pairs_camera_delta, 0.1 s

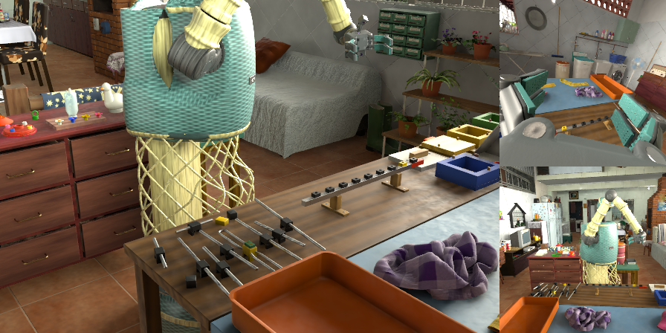R 399 -375 1762, 24 45 -86, -97 20 -16, 112. Base. Camera 706, 0 -93 -37

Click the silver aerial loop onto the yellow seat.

position x=+0 y=+0 z=+0 | base forward=+0 left=+0 turn_left=-7.2
